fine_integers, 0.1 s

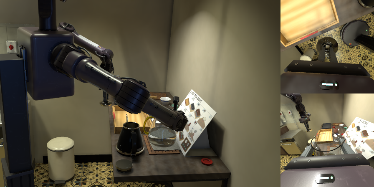R 547 -214 1140, 35 92 -19, 93 -36 -2, 84. L 480 300 1052, 0 0 -100, -80 -60 0, 13. Base. Camera -252 -1192 1640, 53 79 -31, 84 -54 6
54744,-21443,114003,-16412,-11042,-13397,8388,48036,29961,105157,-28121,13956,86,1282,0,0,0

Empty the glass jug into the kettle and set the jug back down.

51723,-19119,116895,-16314,-10321,-12543,7388,47958,29979,105190,-28111,13951,63,4,8,7,-4
